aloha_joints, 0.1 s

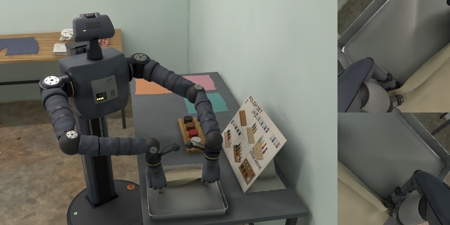R joints 75 13 -94 79 70 -75 92, 525 26 27, -43 25 -87, 82 -29 -49, 0, tips 11 39 124, 25 45 124, 6 53 124, -10 43 56, -22 42 51. L joints 74 27 -85 55 85 -73 -9, 616 202 28, -43 25 -87, -67 56 49, 0, tips 17 -34 124, 24 -48 125, 8 -47 126, -10 -43 56, -22 -42 51. Torso joints 668. Base. Camera 1489 -616 1070, -70 50 -50, 59 81 -1
[1.289, 0.464, -1.485, 0.968, 1.482, -1.273, -0.165, 0.00, 0.017, -0.034, 0.124, 0.024, -0.048, 0.125, 0.008, -0.047, 0.126, -0.010, -0.043, 0.056, -0.022, -0.042, 0.051, 1.317, 0.231, -1.649, 1.384, 1.219, -1.314, 1.597, 0.00, 0.011, 0.039, 0.124, 0.025, 0.045, 0.124, 0.006, 0.053, 0.124, -0.010, 0.043, 0.056, -0.022, 0.042, 0.051, 0.668, 0.000, 0.000, 0.000]

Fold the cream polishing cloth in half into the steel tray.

[1.292, 0.428, -1.481, 0.906, 1.489, -1.284, -0.191, 0.00, 0.018, -0.057, 0.116, 0.020, -0.038, 0.121, 0.004, -0.037, 0.120, -0.010, -0.043, 0.056, -0.021, -0.041, 0.051, 1.318, 0.234, -1.644, 1.366, 1.225, -1.312, 1.575, 0.00, 0.017, 0.058, 0.116, 0.020, 0.037, 0.120, 0.005, 0.046, 0.121, -0.011, 0.043, 0.056, -0.022, 0.041, 0.051, 0.668, 0.000, 0.000, 0.000]
